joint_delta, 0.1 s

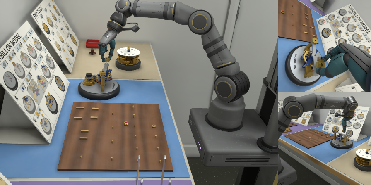R joints 50 33 30 65 20 72 -73, 533 -166 980, 0 1 -100, 73 69 1, 11, tips 13 22 104, 13 53 106, 5 38 52. Torso joints 434. Base. Camera 509 1034 1477, -9 -88 -47, -100 6 6

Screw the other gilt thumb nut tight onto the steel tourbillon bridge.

R505522494480496507485489t501514496i502486496m500500501 B500500500
